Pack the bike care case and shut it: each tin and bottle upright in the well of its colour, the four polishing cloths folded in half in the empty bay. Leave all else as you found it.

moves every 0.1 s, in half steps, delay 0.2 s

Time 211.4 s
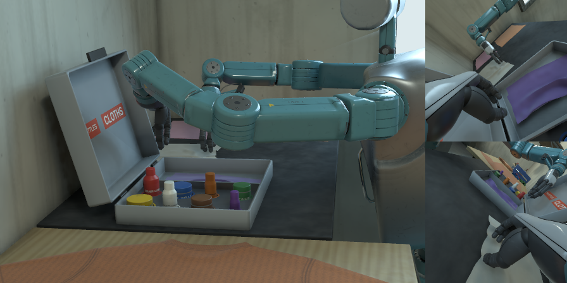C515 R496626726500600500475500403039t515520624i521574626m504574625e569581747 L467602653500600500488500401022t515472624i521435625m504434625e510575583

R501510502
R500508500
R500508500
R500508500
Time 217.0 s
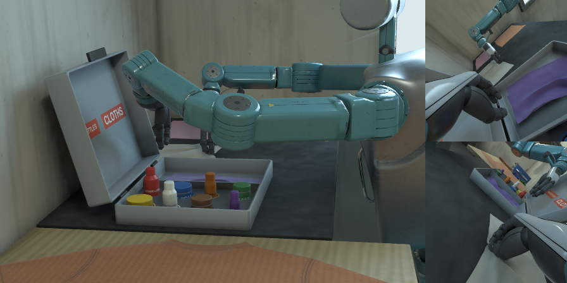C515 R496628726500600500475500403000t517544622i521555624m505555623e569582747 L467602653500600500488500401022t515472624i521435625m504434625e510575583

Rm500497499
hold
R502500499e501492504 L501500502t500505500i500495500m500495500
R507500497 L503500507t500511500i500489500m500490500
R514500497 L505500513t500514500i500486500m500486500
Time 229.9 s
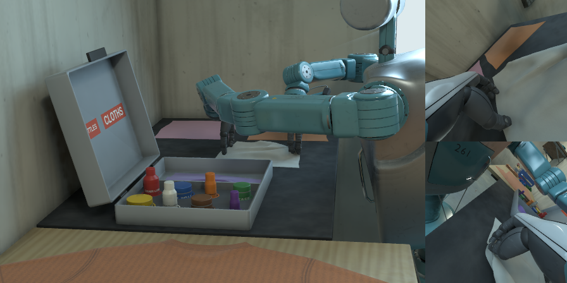C515 R557627714500600500470500405000t517544622i522555624m504554623e617582782 L508629735501600504478504403056t515488625i521418625m504418626e522584643

Lt499500500i500501500m500501500
Lt500498500i500502500m500501500
Lt500501500m500501500
Lt500497500i500502500
Lt500500499i500501500
Lt500498500i500501500m500501500
Lt500493499i500505499m500503499
Lt500499500i500502500m500504500
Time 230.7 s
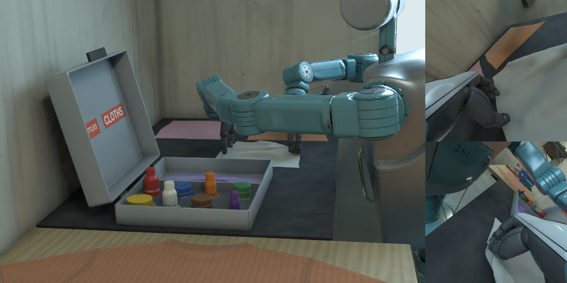C515 R557627714500600500470500405000t517544622i522555624m504554623e617582782 L508629735501600504478504403046t515483624i521423625m504421626e522584643

Lt500496500i500503500m500502500
Lt500502500i500499500m500501500
hold
Li500499500
hold
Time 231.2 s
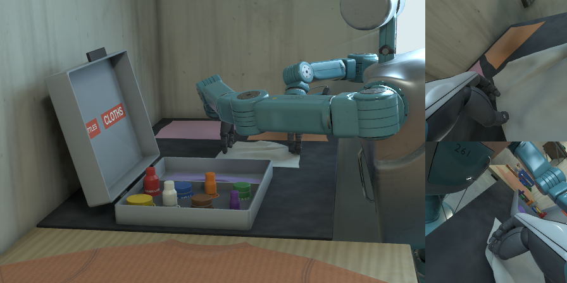C515 R557627714500600500470500405000t517544622i522555624m504554623e617582782 L508629735501600504478504403041t515481624i521425625m504425625e522584643

hold
L500496500t500501500i500499500
L500490500
L500486500
L500486500t500503500i500497500m500497500
Lt500509500i500492500m500491500
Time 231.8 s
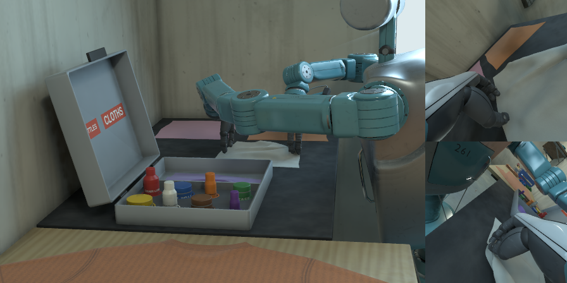C515 R557627714500600500470500405000t517544622i522555624m504554623e617582782 L508628735501600503478504403042t515482624i521424625m504425625e522583643

L502496499500502500500t500514500i500487500m500486500
L501500497498504501500t500517500i500484500m500483500
Lt500516500i500485500m500485500
L502500499498502501500
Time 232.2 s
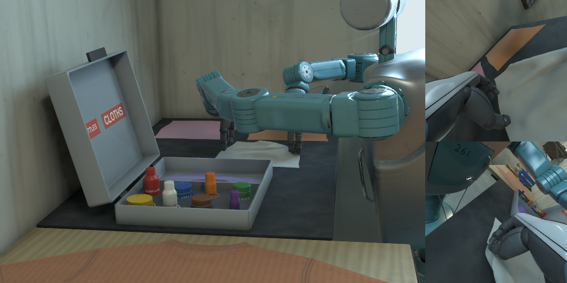C515 R557627714500600500470500405000t517544622i522555624m504554623e617582782 L508626734501600503477503403063t515492624i521414625m504414625e522582643

L502500499498502501500t500505500
L502502499500504500500
L501502497500504500500
hold
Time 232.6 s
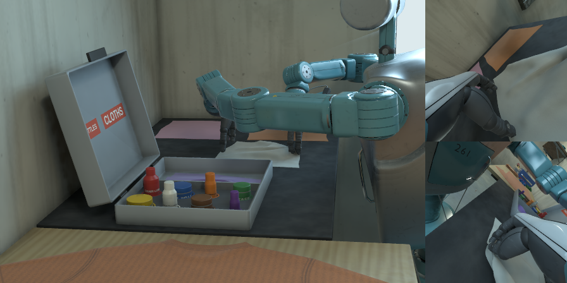C515 R557627714500600500470500405000t517544622i522555624m504554623e617582782 L508626734500600502475502403088t515505624i521402625m504402625e522582643

L501500497498502501500
hold
L502500499498504501500
hold
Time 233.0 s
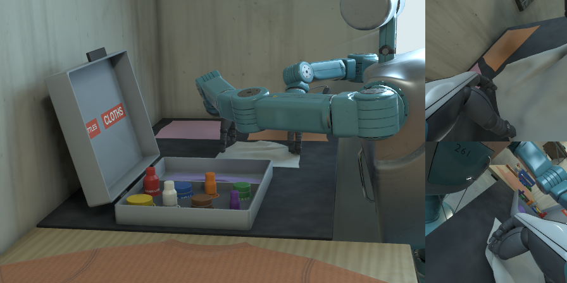C515 R557627714500600500470500405000t517544622i522555624m504554623e617582782 L508627734500600502473502404088t515505624i521402625m504402625e522582643

L502502499498502501500
L501502497498502501500
hold
L500504500500502500500
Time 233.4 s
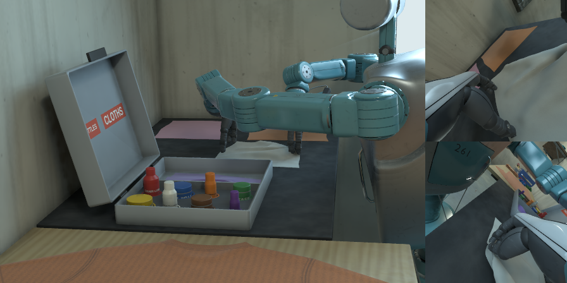C515 R557627714500600500470500405000t517544622i522555624m504554623e617582782 L509627733500600500471500404088t515505624i521402625m504402625e523582644

L500510500
L500512500
L499510498
L500508500
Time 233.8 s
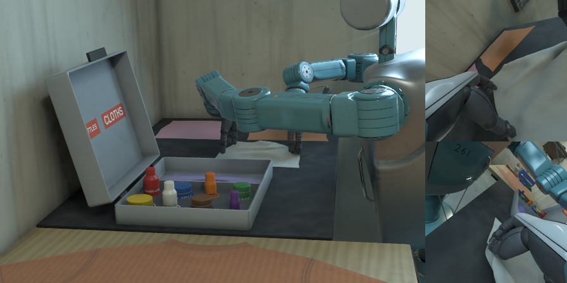C515 R557627714500600500470500405000t517544622i522555624m504554623e617582782 L509628733500600500470500405088t515505624i521402625m504402625e523583644

hold
L500504500
hold
hold
